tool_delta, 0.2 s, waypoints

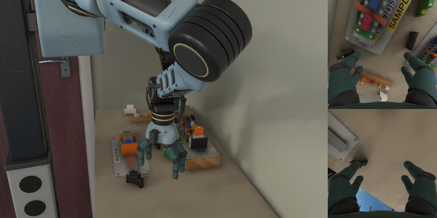R 5 444 664, 0 100 0, 86 0 -52, 92, tips 19 -54 131, 19 54 131, -19 53 131, -19 -54 131. L 33 437 1021, 0 100 -1, -77 -1 -63, 91, tips 19 54 131, 19 -53 131, -19 -53 131, -19 53 131. Base. Camera 542, 1 39 92, 100 -3 0

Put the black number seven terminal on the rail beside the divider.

R500500500500500500501t500501500i500500500m500500500r500501500 L479425502500499482501t500500500i500500500m500499500r500500500 B500500500
